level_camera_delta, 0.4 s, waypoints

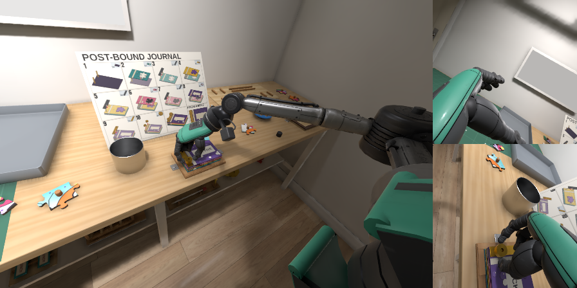R -29 385 371, 1 100 -1, -100 1 -2, 12, tips 7 29 124, 23 66 125, 6 45 69, -10 42 62, -21 40 56. L -470 154 -114, 17 14 98, 89 41 -21, 96, tips 15 12 123, 21 -106 124, 4 -106 125, -13 -107 122, -28 -104 102. Base. Head -37 29. Camera 440, 10 64 76, 99 -15 0

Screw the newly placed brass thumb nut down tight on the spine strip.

R500500500500500500489t503518498i499482496m500500499r500500500l500500500 L500500500 B500500500
